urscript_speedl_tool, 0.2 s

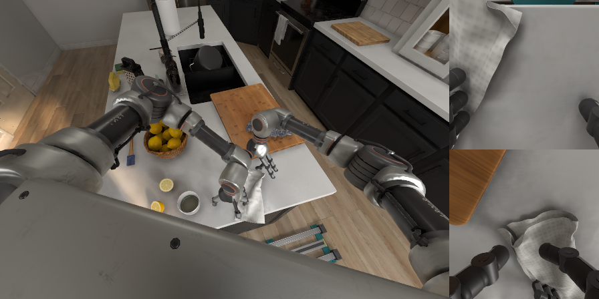R 130 663 362, -6 97 -23, 85 -7 -53, 28, tips 0 -23 145, 23 100 132, 0 22 146, -23 102 129. L 20 705 209, -3 100 0, -98 -3 -19, 106, tips 0 63 145, 23 -61 146, 0 -61 146, -23 -61 147. Base. Head 15 56. Camera 724, 0 83 56, 100 0 0

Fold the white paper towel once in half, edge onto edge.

speedl(in_tool([-0.002, -0.015, -0.053, 0.05, -0.03, -0.60]), a=5) # right
rq_move(198) # right
set_thumb([0.000, 0.000, 0.000]) # right
set_index([0.000, 0.000, 0.000]) # right
set_middle([0.000, 0.000, 0.000]) # right
set_ring([0.000, 0.000, 0.000]) # right
speedl(in_tool([0.000, 0.000, 0.000, 0.00, 0.00, 0.00]), a=5) # left
rq_move(42) # left
set_thumb([0.000, 0.000, 0.000]) # left
set_index([0.000, 0.000, 0.000]) # left
set_middle([0.000, 0.000, 0.000]) # left
set_ring([0.000, 0.000, 0.000]) # left
set_base([0.000, 0.000, 0.00])
set_head([0.00, 0.00])
